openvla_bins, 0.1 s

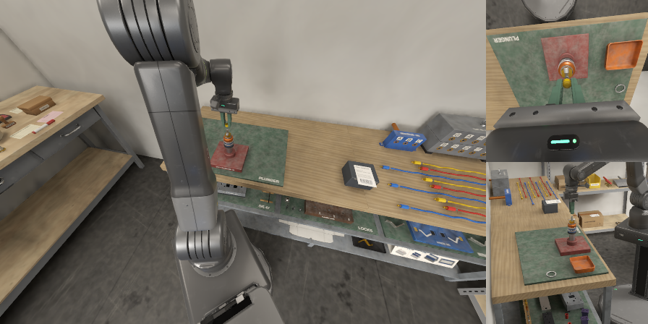R -74 -175 740, 0 63 77, -97 -18 14, 16. Base. Camera 708, 0 -63 -77

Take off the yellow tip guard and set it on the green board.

128 128 128 128 128 128 15 128 128 128
